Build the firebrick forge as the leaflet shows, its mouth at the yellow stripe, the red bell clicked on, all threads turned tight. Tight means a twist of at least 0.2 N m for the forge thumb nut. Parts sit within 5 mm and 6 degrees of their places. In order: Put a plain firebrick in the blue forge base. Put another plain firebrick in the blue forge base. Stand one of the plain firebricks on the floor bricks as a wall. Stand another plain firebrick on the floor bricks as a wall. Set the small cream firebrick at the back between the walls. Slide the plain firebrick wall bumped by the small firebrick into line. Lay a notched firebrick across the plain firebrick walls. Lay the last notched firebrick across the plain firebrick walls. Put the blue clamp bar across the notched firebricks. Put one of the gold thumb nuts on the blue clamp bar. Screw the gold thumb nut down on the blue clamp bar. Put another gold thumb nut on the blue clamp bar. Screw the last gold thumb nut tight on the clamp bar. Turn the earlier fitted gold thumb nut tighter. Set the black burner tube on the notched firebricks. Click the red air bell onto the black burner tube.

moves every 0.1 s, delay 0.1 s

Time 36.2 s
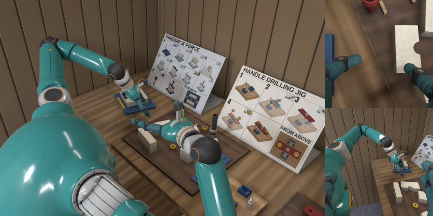C534 R497635436448514585585501552126t500425646i512574647m488574647e537683339 L483701533547587512526499404081t500546646i512466647m488431647e390631551

L535496469502505494500t500494500
L534497468501506495500t500495500
L535496468501506495500t500496500
L534496469501505494500t500493500
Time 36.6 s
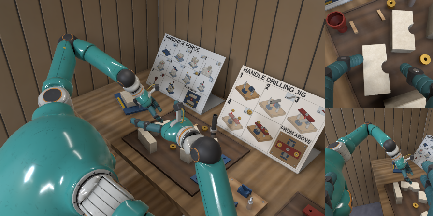C534 R497635436448514585585501552126t500425646i512574647m488574647e537683339 L498699519555583510518500402073t500540646i512469647m488431647e409631553

L534497469501505494500t500496500e543499495
L534497469501506494500t500495500e541498493
L535496469501506494500t500498499i500502499m500502500
L534497469500505495500t500488497i500510498m500511502
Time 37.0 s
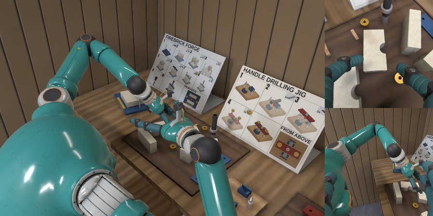C534 R497635436448514585585501552126t500425646i512574647m488574647e537684339 L514698506562578507510500401068t500535646i512469647m488431647e427631550

L534498470500505495500t500498500i500500499m500507500
L530503475500504496500i500498501m500511500
L526508481500503496500i500495501m500509499
L518511489m500510499e519509493
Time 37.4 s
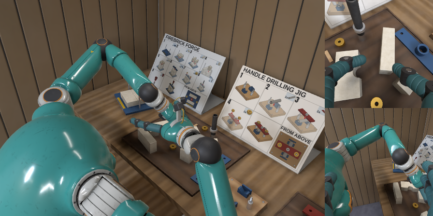C534 R497635436448514585585501552126t500425646i512574647m488574647e537683339 L528698494567574503504500400058t500531645i512471646m488442647e442635546

L509511496500501499500m500510499e510506496
L504506499m500511500e503502499
Lm500512500
Lm500513500
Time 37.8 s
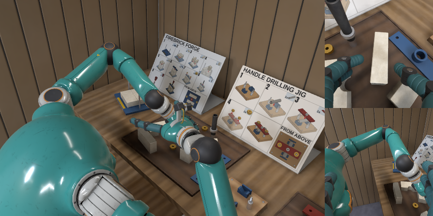C534 R497635436449514585586501552126t500425646i512574647m488574647e536683339 L532701492568573502502500400053t500532646i512469647m488454646e445636544

Lm500512500
Lt500494499i500504499m500503500
Lt500484496i500512498m500508499
L500501500t500499500i500501500m500501500
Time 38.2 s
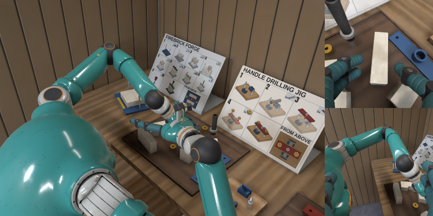C534 R497635436448514585585501552126t500425646i512574647m488574647e536683339 L532702492568573502502500400044t500530645i512471646m488465647e445636544

L503507499500501500500t500505501i500496501m500504500
L505515498t500510502i500493501
L508520499500501500500
L509522500t500495500i500505500m500503500
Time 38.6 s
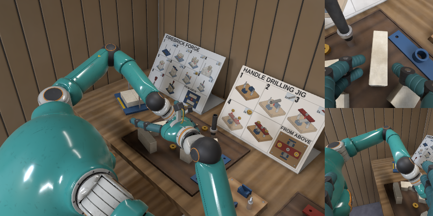C534 R497635436448514585585501552126t500425646i512574647m488574647e536683339 L533706491568573501501500400044t500531645i512470647m488468646e447640544

L507518500t500488500i500512500m500511500
L505513500m500512500
L503507500t500495500i500505500m500510500
Lt500501500i500500499m500505500
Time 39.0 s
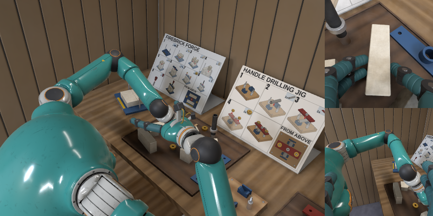C534 R497635436448514585585501552126t500425646i512574647m488574647e536683339 L536713491568573501501500400028t500523646i512477647m488477647e449644543

Lt500488496i500509497m500507498
Lt500477491i500517494m500514495
Lt500470486i500522492m500520492
Lt500472487
hold
Lt500474488
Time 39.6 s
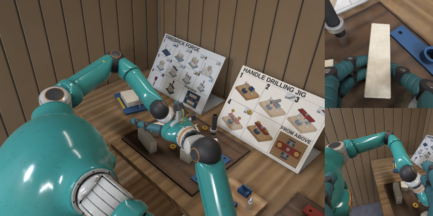C534 R497635436448514585585501552126t500425646i512574647m488574647e536683339 L536713491568573501501500400025t500521645i512478646m488478646e450645543

Li500521493m500519493
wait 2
L500492500
L499483502
L494475510e486480505
L486474520500498500500t500475489i500520493e476479510
L480476532500497500500m500518493e465481514
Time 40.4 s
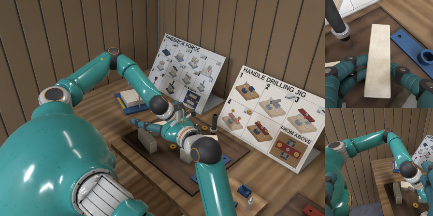C534 R497635436448514585585501552126t500425646i512574647m488574647e536684339 L534706494568573501501500400025t500521645i512478646m488478646e444638545

L475479540500497500500t500476489e456486517
L474479542500496499500e452487514
L473483542500496500500e452489511
L473482542500496500500e450489508
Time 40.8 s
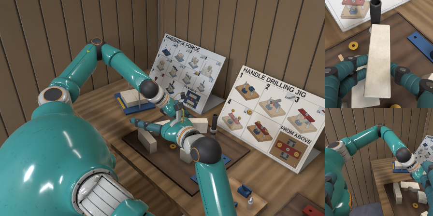C534 R497636436448514584585502552126t500425646i512574647m488574647e536684339 L523697511568573505507500400026t500521645i512478646m488478646e424632552

L473479544500496500500
L472483543500496501500
L473480543501496500500
L473481543501496500500
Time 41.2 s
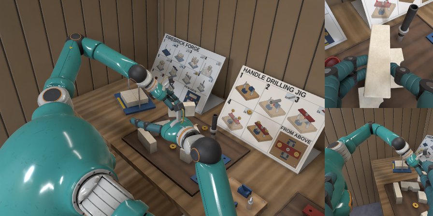C534 R497635436448514585585501552126t500425646i512574647m488574647e537684339 L512689530568573509513500401026t500521645i512478646m488478646e402630553

L473481543500496500500
L473481542500496500500
L473481542500496500500
L473481542500496500500
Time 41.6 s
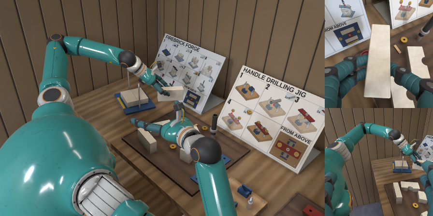C534 R497635436448514585585501552126t500425646i512574647m488574647e537684339 L500680548567573513519500402026t500521645i512478646m488478646e385630550

L473482543500496501500
L472482543500496501500
L471485541500496500500
L467491540500495500500
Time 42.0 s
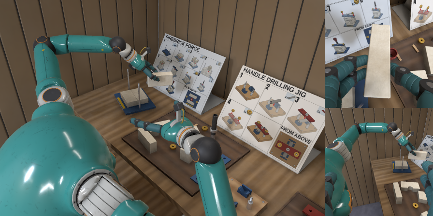C534 R497635436448514585585501552126t500425646i512574647m488574647e537684339 L488673567566573517525500403025t500521645i512478646m488478646e374631546

L463498538500495500500
L461509532501495500500e473509488
L459518527501495500500e473511487
L460526519500496500500e473510485
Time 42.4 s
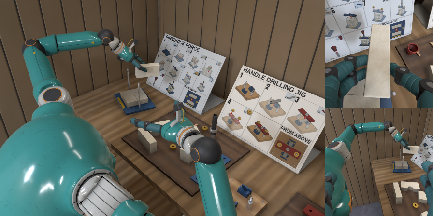C534 R497635436448514585585501552126t500425646i512574647m488574647e536683339 L471674582565573522532500405025t500521645i512478646m488478646e363635541

L460532515500496500500t500475489i500521493m500519493e475508484
L463533511500496500500e479507485
L468531510500496500500e483505487
L477530509e490504492
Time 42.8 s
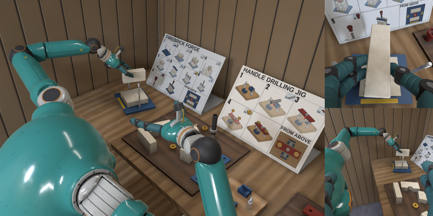C534 R497635436448514585585501552126t500425646i512574647m488574647e537684339 L455687588564573526537500407025t500521645i512478647m488478646e354638534

L486526508500498500500
L495520507
L500513505
L502507502t500476490i500520493
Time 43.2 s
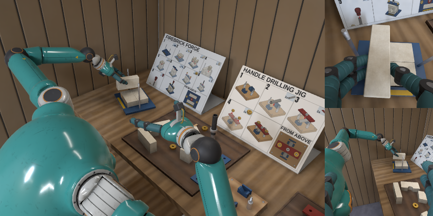C534 R497635436448514585585501552126t500425646i512574647m488574647e537683339 L450698592563573527540500408025t500521645i512478647m488478646e354638535

hold
hold
hold
hold
L504501503501499499500
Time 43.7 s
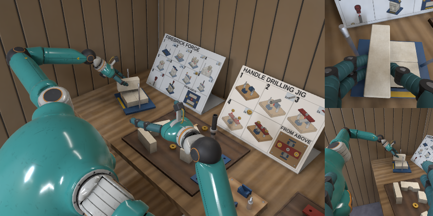C534 R497635436448514585585501552126t500425646i512574647m488574647e537683339 L450699592563573527540500408026t500521645i512478647m488478646e354638535

L508502505501498499500
L508505505
L506507504500499499500
L502509502
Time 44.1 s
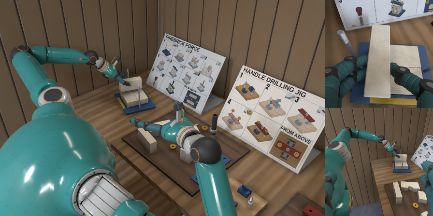C534 R497635436448514585585501552126t500425646i512574647m488574647e537684339 L453701594563572529541500409026t500521645i512478647m488478646e357637537

L500508500t500482493i500515495m500514495
L500504500t500494498i500505499m500505499
Lt500501500i500499500m500499500
Lt500502500i500498500m500498500
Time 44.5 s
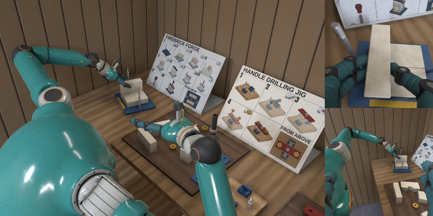C534 R497635436448514585585501552126t500425646i512574647m488574647e537683339 L453703594563572529542500409028t500523645i512477647m488477647e358637538

Lt500503500i500497500m500497500
Lt500503500i500496500m500496500
Lt500505500i500496500m500495500
Lm500497500
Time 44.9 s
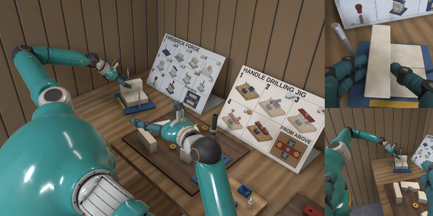C534 R497635436448514585585501552126t500425646i512574647m488574647e537683339 L453703594563572529542500409036t500526646i512474647m488473647e358637538

Lm500499500
hold
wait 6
L495494498
L490486495
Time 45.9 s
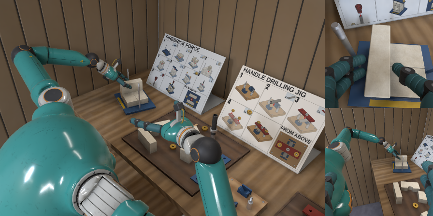C534 R497635436448514585585501552126t500425646i512574647m488574647e537684339 L452702594563572529542500409040t500529646i512472647m488472647e357637537

L486478492500501500500e483505487
L486476489500502500500t500499500e481507485
L493482482500507501500e485507488
L502491474500513502500
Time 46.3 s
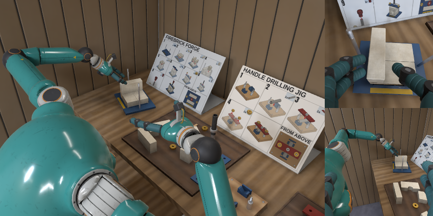C534 R497635436448514585585501552126t500425646i512574647m488574647e536684339 L447693589564572526537500407039t500529646i512472647m488472647e350639531

L509496469500517501500
L512499467499518501500
L513501466499519501500
L513502467500519502500
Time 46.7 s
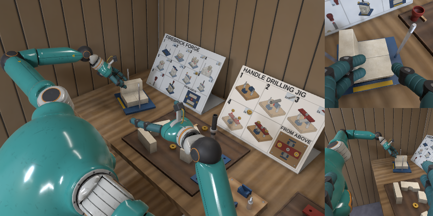C534 R497635436448514585585501552126t500425646i512574647m488574647e536684339 L452692574568573508512500401039t500528646i512472647m488472647e349641531

L513502466500519502500e507504507
L514502466500519501500e508505508
L514502466500519501500
L513502466500519502500
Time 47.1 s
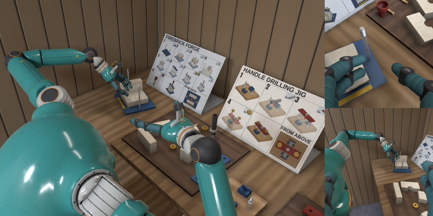C534 R497635436448514585585501552126t500425646i512574647m488574647e537683339 L458693559566575490483501401039t500528646i512472647m488472647e353642534

L513502467500518502500
L514502467500518501500
L514503466500519501500
L514503465500519501500
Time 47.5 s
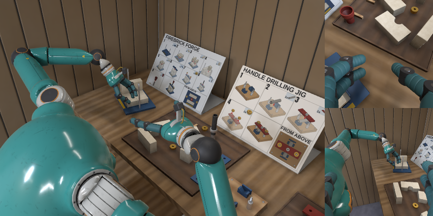C534 R497635436448514585585501552126t500425646i512574647m488574647e537683339 L464694544558576472457500410039t500528646i512472647m488472647e359639539

L514502466501519501500
L514502466501519501500
L515502466501518501500
L515502466501518501500
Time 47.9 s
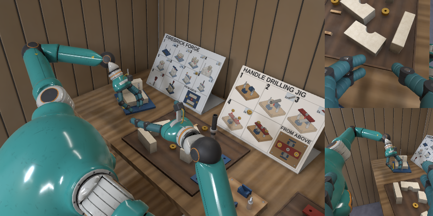C534 R497635436448514585585501552126t500425646i512574647m488574647e537683339 L470695529547578458433501425039t500528646i512472647m488472647e370635545

L514503466501518501500
L513505467500517501500
L512508471500514501500
L511511476501511501500e530490506
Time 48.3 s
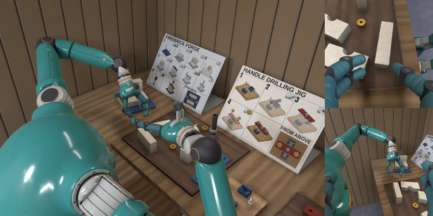C534 R497635436448514585585501552126t500425646i512574647m488574647e537683339 L475698515534579449417500444039t500528646i512472647m488472647e384631550

L508512484501507500500
L505511491
L501508496
hold
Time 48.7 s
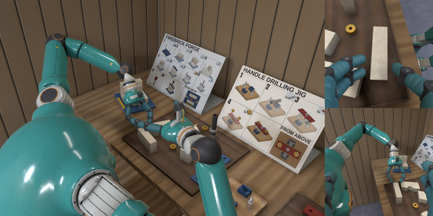C534 R497635436448514585585501552126t500425646i512574647m488574647e537683339 L478702510531579447414500450039t500528646i512472647m488472647e390629551

hold
hold
L502507497499500500500
L503514493
L504519492
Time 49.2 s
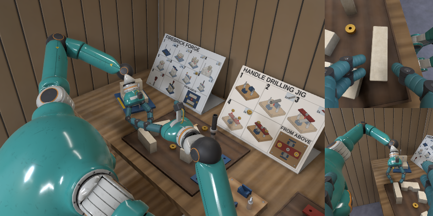C534 R497635436448514585585501552126t500425646i512574647m488574647e537683339 L478704509531579447414500449039t500528646i512472647m488472647e393630551

L505520492500499500500t500496500i500505500m500504500
L504517494t500495500i500506500m500505500
L502512496t500495500m500505500
L501507498t500495500i500506500m500505500
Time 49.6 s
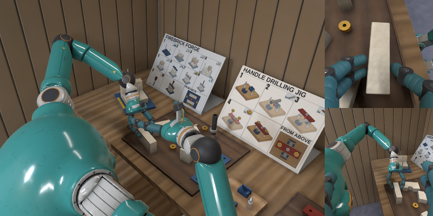C534 R497635436448514585585501552126t500425646i512574647m488574647e537683339 L480712506531579447414500449032t500525646i512476647m488475647e398631552

Lt500499500i500502500m500505500
Lt500494498i500505498m500504499
Lt500483494i500514495m500512496
Lt500473488i500521492m500520493
Lt500473487i500522491m500521492
Li500523492m500521492
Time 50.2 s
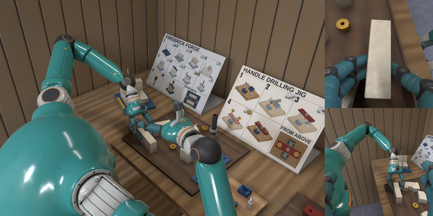C534 R497635436448514585585501552126t500425646i512574647m488574647e537683339 L480713505531579447414500449026t500521645i512478646m488478646e398631552

Lt500474488
hold
Li500523491
L500498500
L500491500
L500483502
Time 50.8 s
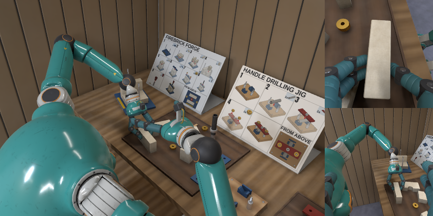C534 R497635436448514585585501552126t500425646i512574647m488574647e537684339 L480711505531579447414500449025t500521645i512478647m488478646e397631552

L496475509500496500500
L493470519500492500500
L488469529500488500500
L485469538500484500500
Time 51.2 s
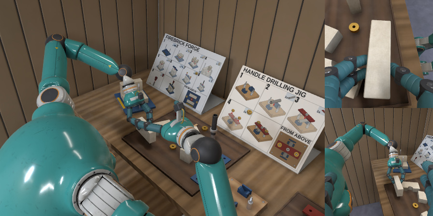C534 R497635436448514585585501552126t500425646i512574647m488574647e537684339 L477700513537579451420500440025t500521645i512478647m488478646e385631550

L484470542499483500500
L484471541499483500500
L484470541500482500500
L484470541500482500500
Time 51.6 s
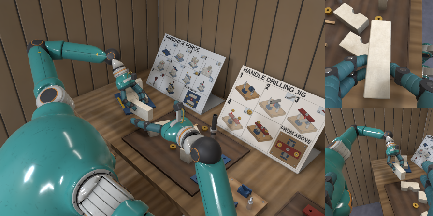C534 R497635436448514585585501552126t500425646i512574647m488574647e537684339 L470687531549579462439500421025t500521645i512478647m488478646e368635544

L484470541500483500500
L485470541500483500500
L485470540500482500500t500475489i500522492
L485470541500482500500e491506495
